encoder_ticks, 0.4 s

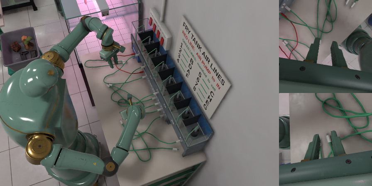R joints 76 16 -72 87 122 -94 -22, 451 48 116, -25 49 -84, 90 43 -1, 26. L joints 104 59 -62 121 158 -135 73, 395 241 322, 13 -13 -98, -70 -71 0, 26. Torso joints 318. Base. Camera 463 -591 1351, 5 52 -85, 100 -7 2
2914,2232,1230,3035,3440,975,1798,26,3229,2714,1346,3430,3845,509,2881,26,318,0,0,2048

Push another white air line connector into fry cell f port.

2853,2212,1220,2992,3408,978,1698,26,3228,2714,1346,3430,3844,509,2881,26,318,0,0,2048
